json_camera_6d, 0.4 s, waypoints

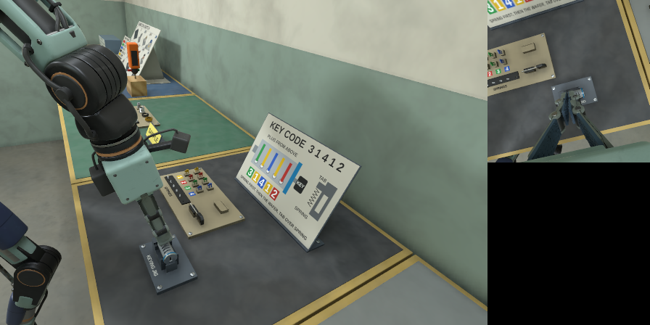R -145 123 513, 14 79 60, 51 46 -73, 2. Camera 437, 9 -87 -49
{"arm": {"position": [-0.145, 0.123, 0.513], "rotation": [0.847, -0.408, 0.340, 0.512, 0.456, -0.728], "gripper": 0.002}}

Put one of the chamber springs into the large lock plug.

{"arm": {"position": [-0.145, 0.126, 0.515], "rotation": [0.847, -0.409, 0.341, 0.513, 0.456, -0.728], "gripper": 0.000}}
